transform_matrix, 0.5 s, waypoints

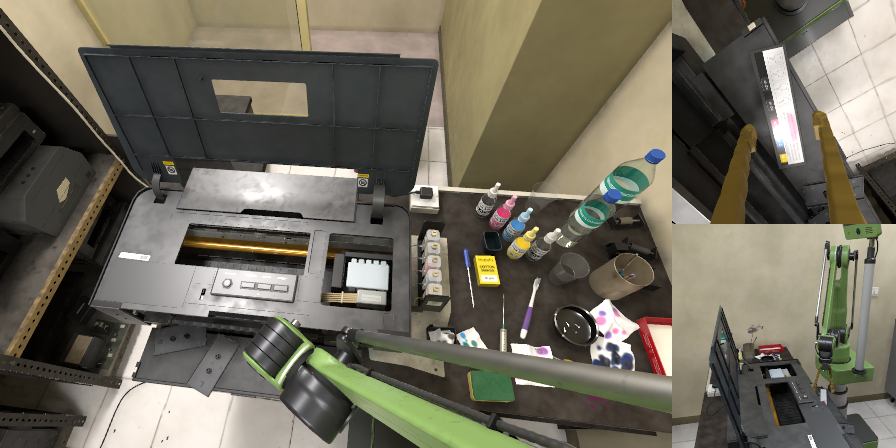R 275 371 137, 0 1 -100, -94 34 0, 78. Camera 179 242 958, 50 9 -86, 11 -99 -4
matrix: -0.343 -0.939 0.001 0.275 -0.939 0.343 0.006 0.371 -0.006 0.002 -1.000 0.137; gripper: 0.078

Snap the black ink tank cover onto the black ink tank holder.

matrix: -0.343 -0.939 0.000 0.278 -0.939 0.343 0.005 0.372 -0.004 0.002 -1.000 0.083
